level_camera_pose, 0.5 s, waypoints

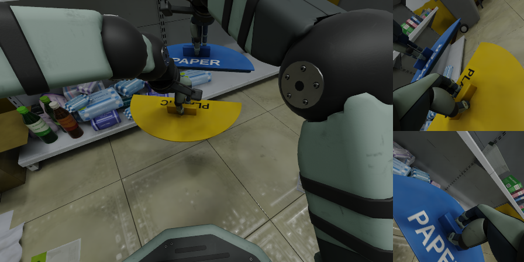R 0 211 510, -3 100 3, -6 -3 100, 11, tips 13 25 104, 17 50 106, 4 48 105, -10 45 102. L -36 297 349, 0 100 -1, -33 -1 -95, 12, tips 13 -26 104, 18 -52 105, 3 -49 105, -11 -47 102. Base. Head -6 48. Camera 784, 0 74 67, 100 0 0
R500553378497600503494497600011t500500500i500500500m500500500r500500500 L491574337500600499467499405012t500500500i500500500m500500500r500500500 B500500500 E500500

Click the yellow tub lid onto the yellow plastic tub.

R500552377497600503493497600000t500513496i500492497m499496498r500497499 L491574337500600499467499405000t499489497i500505499m501505498r501501499 B485486530
